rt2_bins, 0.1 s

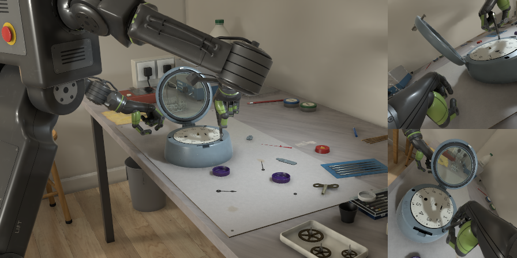R 434 -236 98, 0 0 -100, 73 68 0, 0, tips 17 35 106, 19 53 108, 7 45 63, -10 43 56, -22 42 51. L 449 45 26, 16 -34 -93, -83 47 -31, 3, tips 17 -34 107, 18 -60 107, 6 -43 74, -10 -40 66, -21 -39 59. Base. Camera -638 -989 554, 74 59 -33, 61 -79 -4

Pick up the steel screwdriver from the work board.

0 128 128 134 128 128 128 255 128 128 128 128 128 128 128 128 128 128 128 128 128 128 128 128 128 128 128 128 128 247 128 128 128 128 128 128 128 128 128 128 128 128 128 128 128 128 128 128
